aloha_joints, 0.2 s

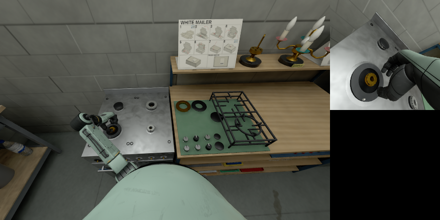R joints -48 26 95 -36 -102 38, 550 354 944, -2 -18 -98, 99 -13 0, 45, tips 18 24 148, 31 88 150, 8 88 149, -13 51 69. Torso joints 665. Base. Head -1 50. Camera 107 0 1641, 64 -1 -77, -2 -100 0
[-0.839, 0.453, 1.659, -0.631, -1.783, 0.667, 0.39, 0.018, 0.024, 0.148, 0.031, 0.088, 0.150, 0.008, 0.088, 0.149, -0.013, 0.051, 0.069, 0.665, 0.000, 0.000, 0.000, -0.019, 0.874]

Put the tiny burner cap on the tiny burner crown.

[-0.769, 0.370, 1.837, -0.591, -1.799, 0.519, 0.47, 0.019, 0.019, 0.148, 0.031, 0.093, 0.150, 0.008, 0.093, 0.149, -0.013, 0.050, 0.075, 0.665, 0.000, 0.000, 0.000, -0.019, 0.874]
